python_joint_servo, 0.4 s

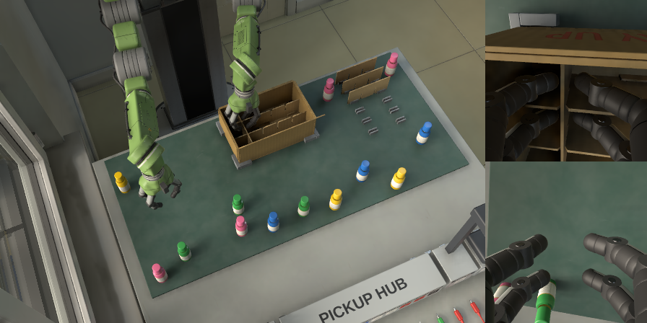R joints 11 16 41 46 134 128 18, 586 -292 155, 0 0 -100, -26 96 0, 31, tips 19 -23 146, 18 23 147, -18 23 146, -18 -24 147. L joints -24 -21 41 82 145 118 74, 409 30 81, 6 -13 -99, 1 99 -13, 13, tips 19 14 147, 18 -15 146, -18 -15 147, -18 15 146. Torso joints 815. Base. Camera 1333 -285 1647, -45 15 -88, 39 92 -4
right.servo_j([0.184, 0.277, 0.715, 0.797, 2.341, 2.236, 0.321])
right.gripper.move(0.031)
right.move_thumb(0.019, -0.023, 0.146)
right.move_index(0.018, 0.023, 0.147)
right.move_middle(-0.018, 0.023, 0.146)
right.move_ring(-0.018, -0.024, 0.147)
left.servo_j([-0.410, -0.366, 0.722, 1.434, 2.534, 2.067, 1.290])
left.gripper.move(0.013)
left.move_thumb(0.019, 0.014, 0.147)
left.move_index(0.018, -0.015, 0.146)
left.move_middle(-0.018, -0.015, 0.147)
left.move_ring(-0.018, 0.015, 0.146)
torso.move(0.815)
base.move(0.000, 0.000, 0.000)

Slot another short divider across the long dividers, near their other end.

right.move_index(0.018, 0.023, 0.146)
right.move_ring(-0.018, -0.024, 0.146)
left.servo_j([-0.415, -0.418, 0.896, 1.478, 2.366, 2.331, 1.188])
left.move_thumb(0.019, 0.015, 0.146)
left.move_ring(-0.018, 0.014, 0.146)
